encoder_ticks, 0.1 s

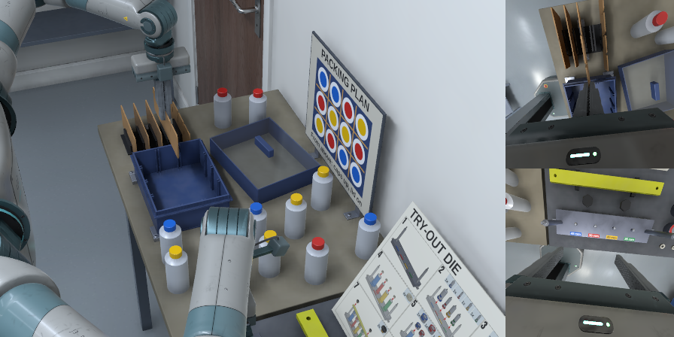R joints 113 66 -106 136 100 -86 69, 417 -314 216, 0 0 -100, 0 -100 0, 128. L joints 106 75 -108 121 -88 86 -42, 470 432 166, 0 1 -100, 100 5 0, 2. Torso joints 765. Base. Camera 210 -1056 1228, 24 73 -64, 95 -30 1
3331,2795,836,3597,3181,1065,2832,128,3253,2904,822,3429,1043,3028,1574,2,765,0,0,2048

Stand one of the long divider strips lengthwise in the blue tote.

3331,2795,836,3597,3181,1065,2832,128,3255,2833,809,3506,1048,2997,1716,0,765,0,0,2048
